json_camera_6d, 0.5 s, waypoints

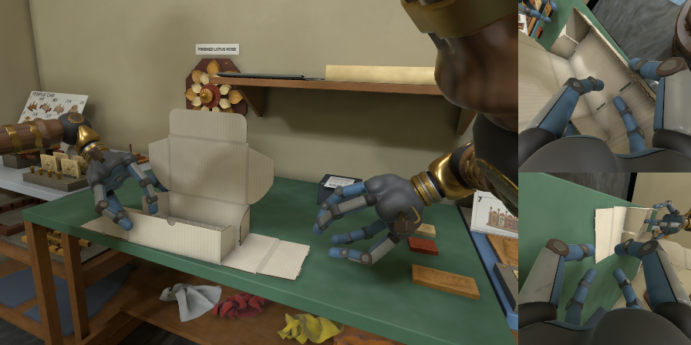R 146 124 642, -77 49 41, -17 -78 60, 56, tips 0 -37 179, 38 0 179, 0 38 179, -38 0 179. L -265 94 759, 69 72 -10, -38 25 -89, 148, tips 0 70 180, 15 0 178, 1 -98 179, -39 0 178. Base. Camera 360, 4 -96 -27
{"right": {"position": [0.146, 0.124, 0.642], "rotation": [-0.613, -0.391, -0.686, -0.171, -0.782, 0.599], "gripper": 0.056, "thumb": [0.000, -0.037, 0.179], "index": [0.038, 0.000, 0.179], "middle": [0.000, 0.038, 0.179], "ring": [-0.038, 0.000, 0.179]}, "left": {"position": [-0.265, 0.094, 0.759], "rotation": [0.615, -0.652, -0.445, -0.384, 0.245, -0.890], "gripper": 0.148, "thumb": [0.000, 0.070, 0.180], "index": [0.015, 0.000, 0.178], "middle": [0.001, -0.098, 0.179], "ring": [-0.039, 0.000, 0.178]}, "base": [0.000, 0.000, 0.000]}

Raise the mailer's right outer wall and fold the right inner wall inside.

{"right": {"position": [0.138, 0.142, 0.642], "rotation": [-0.595, -0.415, -0.688, -0.114, -0.804, 0.583], "gripper": 0.056, "thumb": [0.000, -0.038, 0.179], "index": [0.039, 0.000, 0.179], "middle": [0.000, 0.038, 0.179], "ring": [-0.038, 0.000, 0.179]}, "left": {"position": [-0.273, 0.085, 0.760], "rotation": [0.449, -0.790, -0.417, -0.388, 0.249, -0.888], "gripper": 0.133, "thumb": [0.000, 0.059, 0.179], "index": [0.014, 0.000, 0.178], "middle": [0.000, -0.083, 0.182], "ring": [-0.054, -0.004, 0.181]}, "base": [0.000, 0.000, 0.000]}
